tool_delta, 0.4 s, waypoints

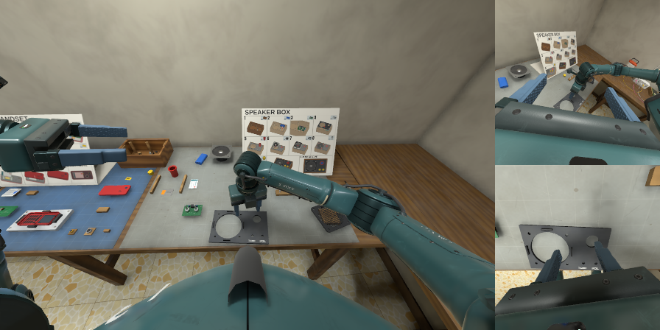R 0 506 314, 0 100 -1, 97 1 24, 63. L -242 181 257, 83 32 45, 52 -16 -84, 110. Base. Head 0 43. Camera 569, 0 68 73, 100 0 0

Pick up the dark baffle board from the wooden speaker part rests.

R486496512500499501500 L500500500 B500500500
